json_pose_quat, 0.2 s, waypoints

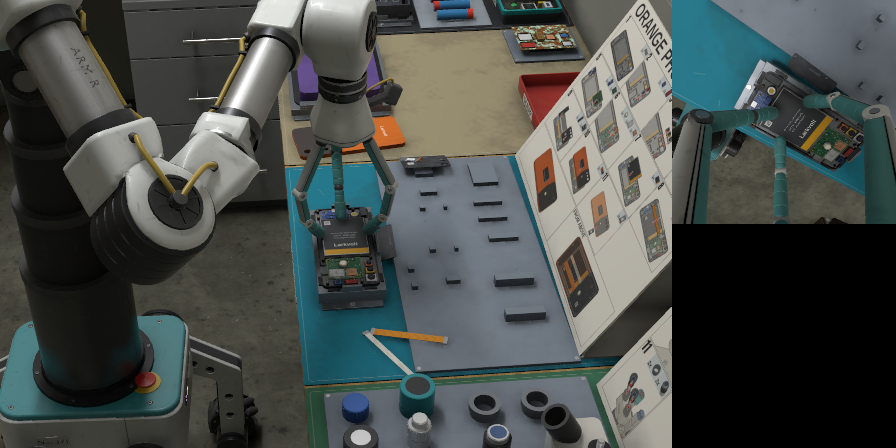R 403 -156 34, 0 0 -100, 8 -100 0, 42, tips 0 -14 196, 31 14 199, -31 12 199. Base. Camera 343 -1325 958, 3 78 -62, 100 -5 0
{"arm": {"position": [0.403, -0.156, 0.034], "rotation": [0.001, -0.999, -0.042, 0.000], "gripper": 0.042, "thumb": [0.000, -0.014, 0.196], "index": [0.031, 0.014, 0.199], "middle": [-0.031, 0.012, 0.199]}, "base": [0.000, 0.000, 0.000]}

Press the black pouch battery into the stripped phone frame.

{"arm": {"position": [0.402, -0.156, 0.029], "rotation": [0.002, -0.999, -0.042, 0.001], "gripper": 0.027, "index": [0.018, 0.010, 0.197], "middle": [-0.017, 0.009, 0.196]}}
